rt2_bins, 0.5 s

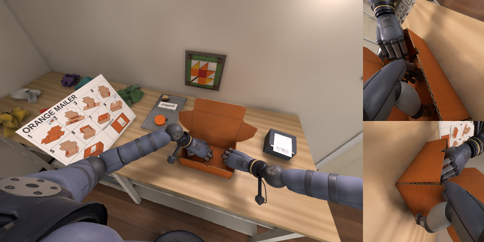R 527 -66 29, 65 10 -75, -10 99 5, 20, tips 16 31 123, 21 66 125, 4 66 125, -12 63 122, -28 66 109. L 486 83 18, 23 -1 -97, -6 100 -3, 61, tips 14 -8 123, 20 -84 125, 4 -84 125, -12 -85 122, -28 -87 109. Base. Camera 120 30 663, 64 25 -73, 37 -93 0

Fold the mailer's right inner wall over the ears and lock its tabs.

0 128 127 132 138 129 138 255 129 142 123 127 121 126 128 124 127 128 127 128 128 127 128 128 128 128 128 128 128 100 128 128 128 128 128 128 128 128 128 128 128 128 128 128 128 128 128 128
